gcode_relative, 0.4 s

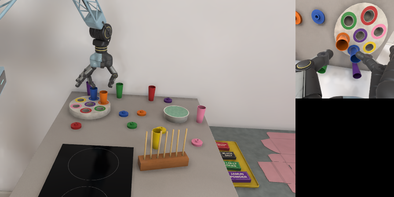R 605 302 135, 1 3 -100, -99 11 -1, 63, tips 0 -45 175, 30 120 161, 0 42 178, -30 122 159. Camera 452 -1009 687, 27 86 -43, 96 -27 7

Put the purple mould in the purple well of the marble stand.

G91 G1 X-25.0 Y75.7 Z0.5 A6.6 B-0.4 C-0.5 S64.2
M100 (index) 0.0 1.5 -1.0
M100 (ring) 0.0 0.7 -1.0
